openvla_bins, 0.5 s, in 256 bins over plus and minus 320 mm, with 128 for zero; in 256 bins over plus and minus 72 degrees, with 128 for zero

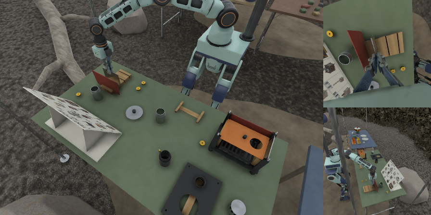R -322 -230 1098, 1 61 79, 55 -67 51, 2. Base. Camera 866, 0 -60 -80

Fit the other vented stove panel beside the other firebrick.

133 116 107 128 127 126 0 128 128 128
